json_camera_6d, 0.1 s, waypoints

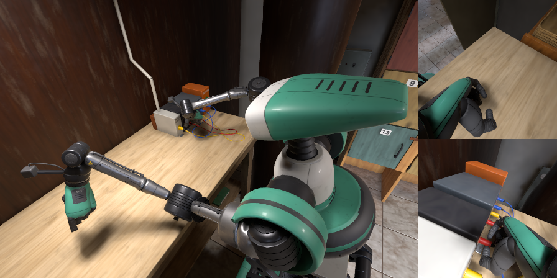R -108 -82 1172, -25 63 73, 52 -55 65, 9, tips 17 30 106, 18 64 108, 7 44 64, -10 42 57, -22 42 52. L -427 237 651, -53 56 63, -45 -82 35, 15, tips 17 -26 107, 17 -68 108, 6 -43 74, -10 -40 66, -21 -39 60. Base. Camera 678, -6 -79 -61
{"right": {"position": [-0.108, -0.082, 1.172], "rotation": [-0.818, -0.544, 0.189, 0.518, -0.551, 0.654], "gripper": 0.009, "thumb": [0.017, 0.030, 0.106], "index": [0.018, 0.064, 0.108], "middle": [0.007, 0.044, 0.064], "ring": [-0.010, 0.042, 0.057], "little": [-0.022, 0.042, 0.052]}, "left": {"position": [-0.427, 0.237, 0.651], "rotation": [-0.719, 0.093, -0.689, -0.446, -0.822, 0.354], "gripper": 0.015, "thumb": [0.017, -0.026, 0.107], "index": [0.017, -0.068, 0.108], "middle": [0.006, -0.043, 0.074], "ring": [-0.010, -0.040, 0.066], "little": [-0.021, -0.039, 0.060]}, "base": [0.000, 0.000, 0.000]}

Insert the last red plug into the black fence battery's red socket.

{"right": {"position": [-0.096, -0.095, 1.151], "rotation": [-0.813, -0.552, 0.187, 0.523, -0.550, 0.651], "gripper": 0.014, "thumb": [0.017, 0.027, 0.107], "index": [0.017, 0.067, 0.108], "middle": [0.007, 0.044, 0.070], "ring": [-0.010, 0.041, 0.061], "little": [-0.022, 0.040, 0.057]}, "left": {"position": [-0.427, 0.237, 0.651], "rotation": [-0.724, 0.097, -0.683, -0.441, -0.826, 0.350], "gripper": 0.014, "thumb": [0.017, -0.026, 0.107], "index": [0.017, -0.068, 0.108], "middle": [0.006, -0.043, 0.074], "ring": [-0.010, -0.040, 0.065], "little": [-0.021, -0.039, 0.060]}, "base": [0.000, 0.000, 0.000]}
